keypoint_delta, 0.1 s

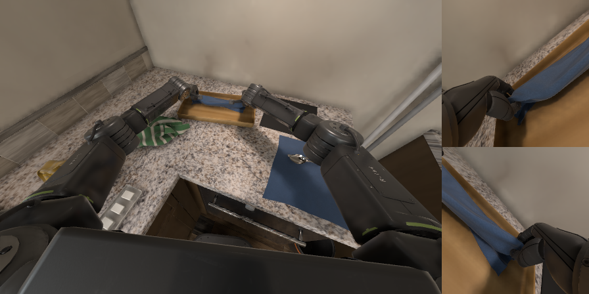R 115 479 598, 1 97 23, 7 -23 97, 0, tips 13 42 101, 19 50 106, 3 47 105, -10 41 103, -24 43 92. L -131 480 645, 4 97 23, -14 24 -96, 0, tips 16 -43 100, 19 -55 106, 2 -52 106, -10 -46 102, -23 -48 92. Base. Head 6 54. Camera 1422, 0 81 58, 100 0 0

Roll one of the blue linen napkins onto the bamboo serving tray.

R501505509501500502501500502t504522486i497477489m501490495l500500500 L503504509499501502499500502t501481488i498520492m501511495r500500500l500500500 B500500500
